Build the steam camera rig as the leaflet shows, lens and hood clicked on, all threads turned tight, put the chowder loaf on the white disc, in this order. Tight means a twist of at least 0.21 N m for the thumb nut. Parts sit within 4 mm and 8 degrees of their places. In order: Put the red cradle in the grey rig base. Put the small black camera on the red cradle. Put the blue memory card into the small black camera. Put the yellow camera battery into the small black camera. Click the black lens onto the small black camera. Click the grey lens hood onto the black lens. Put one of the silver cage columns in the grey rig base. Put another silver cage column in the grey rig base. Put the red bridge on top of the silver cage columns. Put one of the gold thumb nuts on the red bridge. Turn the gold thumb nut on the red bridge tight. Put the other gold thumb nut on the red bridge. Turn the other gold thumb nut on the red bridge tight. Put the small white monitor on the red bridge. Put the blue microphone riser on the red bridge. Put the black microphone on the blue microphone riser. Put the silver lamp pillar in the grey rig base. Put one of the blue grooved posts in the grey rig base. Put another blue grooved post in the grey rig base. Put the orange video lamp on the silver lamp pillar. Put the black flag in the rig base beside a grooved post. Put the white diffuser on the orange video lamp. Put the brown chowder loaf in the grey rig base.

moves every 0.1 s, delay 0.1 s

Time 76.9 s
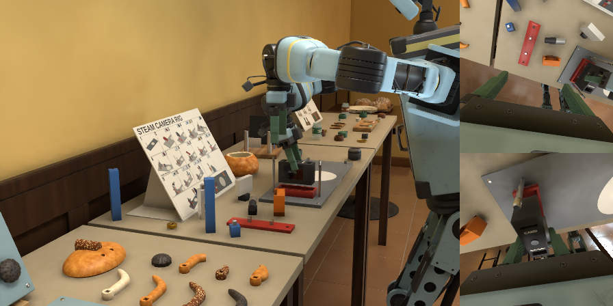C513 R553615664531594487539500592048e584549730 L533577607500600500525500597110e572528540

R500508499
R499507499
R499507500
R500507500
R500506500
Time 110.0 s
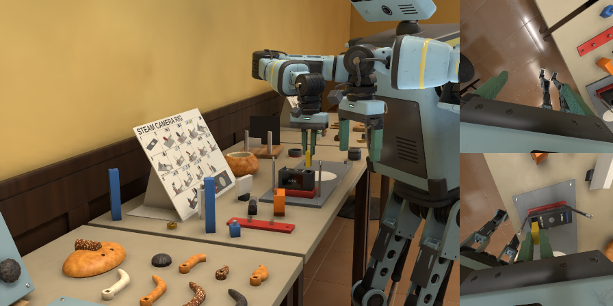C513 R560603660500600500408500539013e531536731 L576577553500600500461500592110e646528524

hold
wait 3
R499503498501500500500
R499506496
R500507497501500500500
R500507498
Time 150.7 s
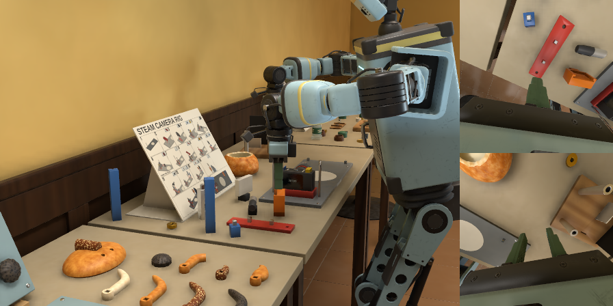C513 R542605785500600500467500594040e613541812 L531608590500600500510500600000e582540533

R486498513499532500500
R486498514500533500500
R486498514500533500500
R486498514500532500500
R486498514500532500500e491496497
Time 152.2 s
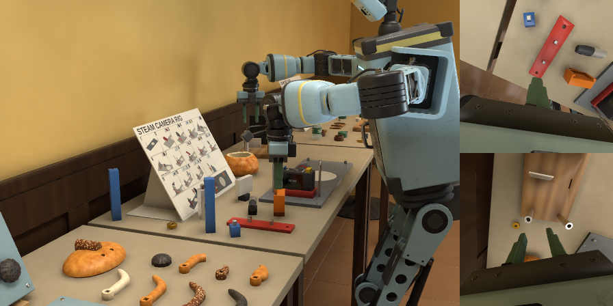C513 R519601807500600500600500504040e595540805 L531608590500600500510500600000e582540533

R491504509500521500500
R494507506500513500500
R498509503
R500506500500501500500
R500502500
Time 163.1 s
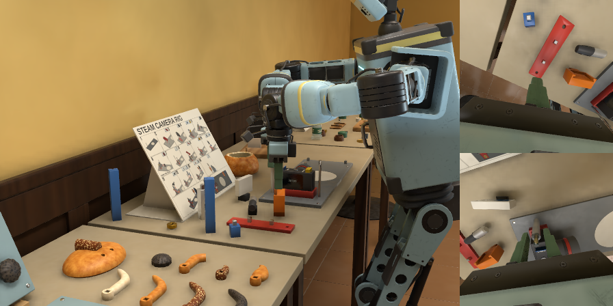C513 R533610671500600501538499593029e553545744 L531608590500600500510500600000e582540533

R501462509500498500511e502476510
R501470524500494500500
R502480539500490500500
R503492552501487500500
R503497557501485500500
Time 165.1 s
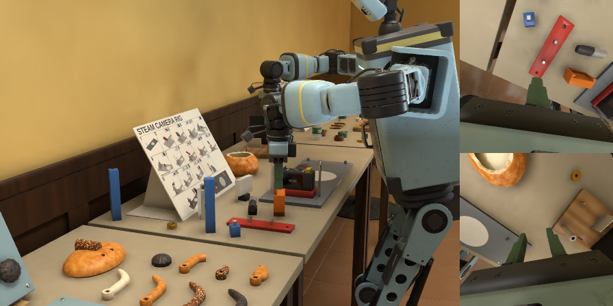C513 R540599785500600500443500582040e612540812 L532608590500600500510500600000e582540533

R502502554500485500500
R502503544501488501500
R502506533501491500500
R501509519501495500500
R500510507
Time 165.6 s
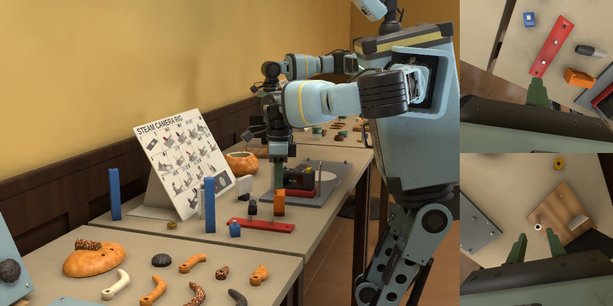C513 R541602806500600500428500569040e617540813 L532608590500600500510500600000e582540533

hold
R499502500
hold
R500500500
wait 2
R500504499500499500500
R500509498
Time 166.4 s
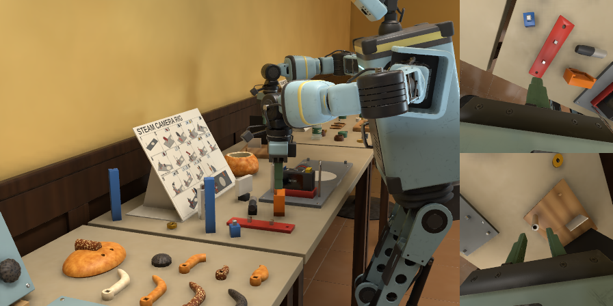C513 R541604806500600500428499569040e617541813 L531608590500600500510500600000e582540533

R500515497500499499500
R499519497
R499521499
R500520499
R500515499
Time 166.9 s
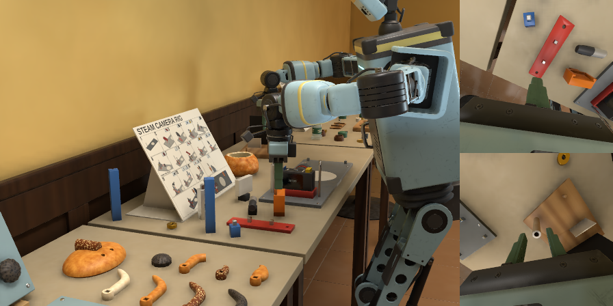C513 R541613805501600500427500568040e615544813 L531608590500600500510500600000e582540533

R500511500
R500506500
hold
hold
R500500500500500500460
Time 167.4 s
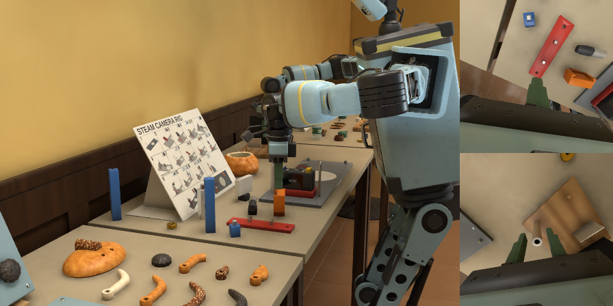C513 R541617805500600501427500568040e615544813 L531608590500600500510500600000e582540533

hold
hold
hold
hold
hold
R500495500
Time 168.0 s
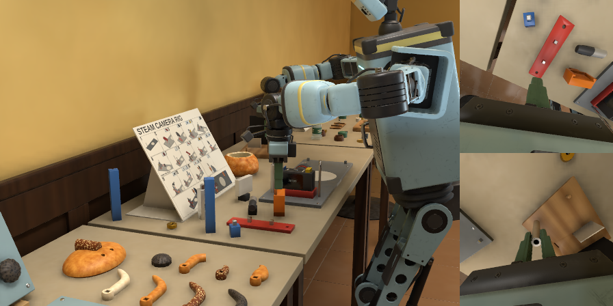C513 R541617805500600501427500568017e615544813 L531608590500600500510500600000e582540533

R501488500
R501479501
R501472500500499500500
R501470495500498499500
R502472488500495499500e500490500
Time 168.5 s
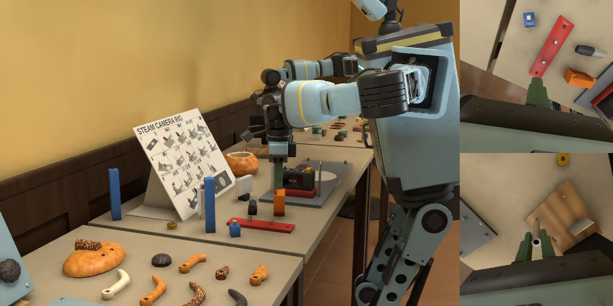C513 R541606804501600500426500567017e617542813 L532608590500600500510500600000e582540533

R505479473500490500500
R508486459500485500500
R510491449500481500500
R511491445500479500500
R512491443500479499500
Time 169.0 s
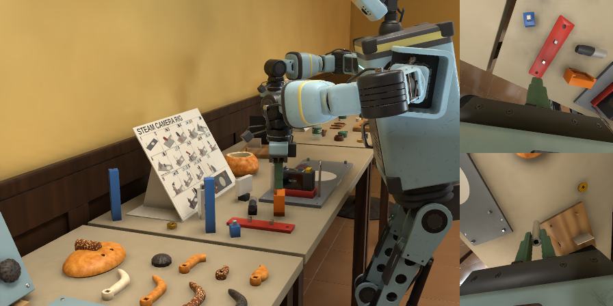C513 R545598785500600501411500546017e616540813 L532608590500600500510500600000e582540533

R511491442499479499500e481494495
R511491443499478500500e477492493
R511490443500478500500
R512491443500479499500
R511490443499479500500
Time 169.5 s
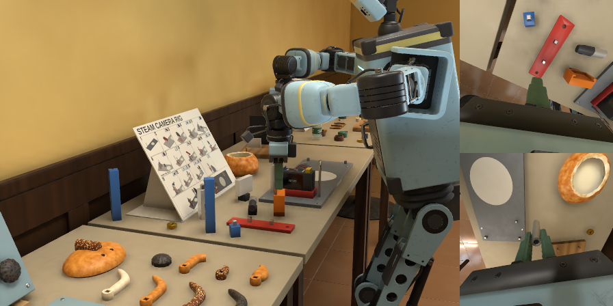C513 R552592750501600501400501503017e601536808 L532608590500600500510500600000e582540532

R511491443499479500500
R511491443499479499500e459490474
R511491443500478499500e457488469
R511491443500478500500e457489464
R511492443499479500500e458492459
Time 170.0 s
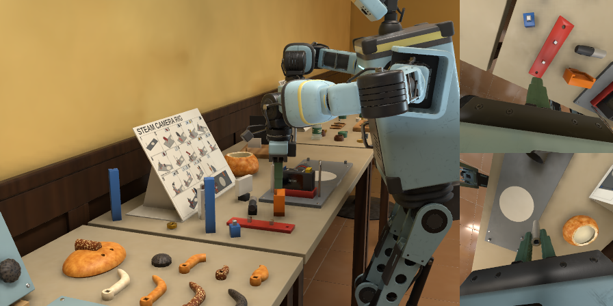C513 R558587719501600501407501463017e579531792 L532608590500600500510500600000e582540533

R511490443499479500500e461491455
R511490443499479500500e464491450
R511491443499479500500e468491447
R511491443499479500500
R511490443500478500500
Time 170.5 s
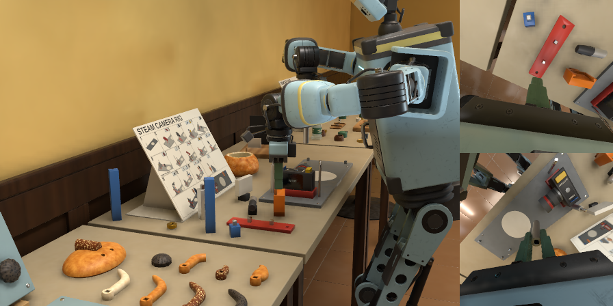C513 R564582687501600500429501429017e560526764 L531608590500600500510500600000e582540533

R510490445500479500500
R510491448499481500500
R509493455499483500500
R507495464499486500500
R504496476499491500500e499496476
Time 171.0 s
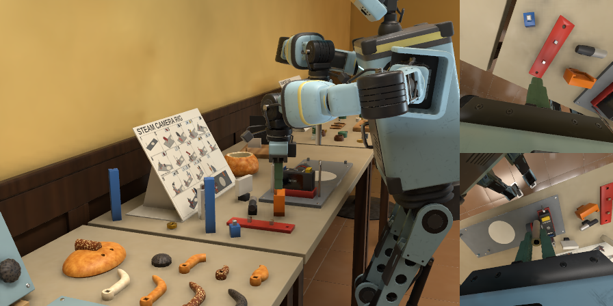C513 R569578662501600501456501410017e554525740 L531608590500600500510500600000e582540533

R502497486499495500500
R501499494
hold
hold
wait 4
R500503500
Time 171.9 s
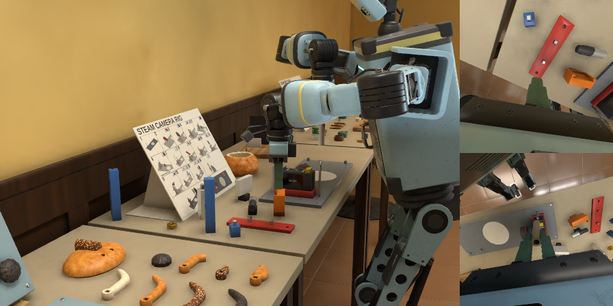C513 R569577657501600500462500408017e554524733 L531608590500600500510500600000e582540532

R499508499501500500500
R498516499
R498520499
R498518499
R499514499
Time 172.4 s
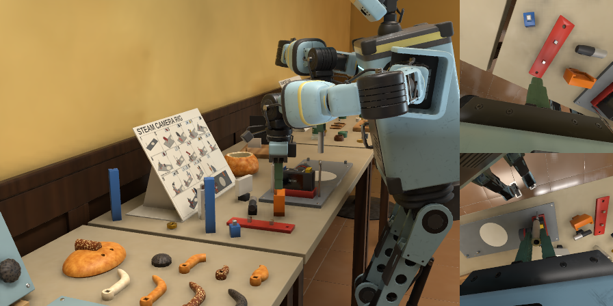C513 R569585657501600501462501408017e553528732 L531608590500600500510500600000e582540532

R500511499
R500508500
R499507500
R500506500
R500505500
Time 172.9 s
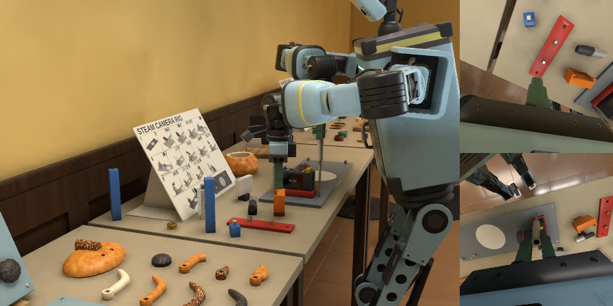C513 R569590656501600501462501408017e553531731 L531608590500600500510500600000e582540532

R500504500
hold
hold
hold
R500504500
R500511500
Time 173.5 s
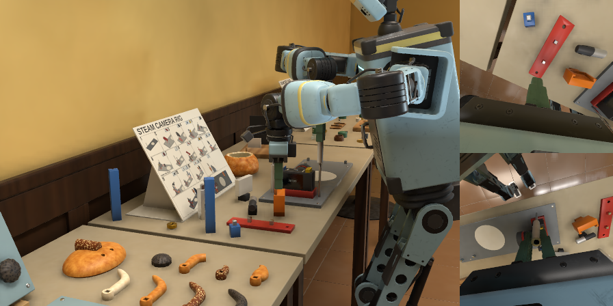C513 R569591656501600501462501408017e553531731 L531608590500600500510500600000e582540532

R500519500
R500526500
R500531500e500513498
R500531500
R500530500
